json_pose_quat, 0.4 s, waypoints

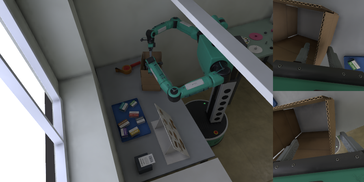R 554 -323 295, 4 25 -97, -18 -95 -25, 110. L 584 -83 276, -5 -35 -93, 18 92 -36, 46. Base. Camera 737 1328 1635, 0 -66 -75, -99 9 -8
{"right": {"position": [0.554, -0.323, 0.295], "rotation": [0.128, -0.987, 0.094, -0.009], "gripper": 0.110}, "left": {"position": [0.584, -0.083, 0.276], "rotation": [0.010, -0.093, -0.979, 0.181], "gripper": 0.046}, "base": [0.000, 0.000, 0.000]}

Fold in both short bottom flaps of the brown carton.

{"right": {"position": [0.580, -0.301, 0.313], "rotation": [0.172, -0.981, 0.090, -0.018]}, "left": {"position": [0.559, -0.095, 0.288], "rotation": [0.020, -0.088, -0.962, 0.257]}}
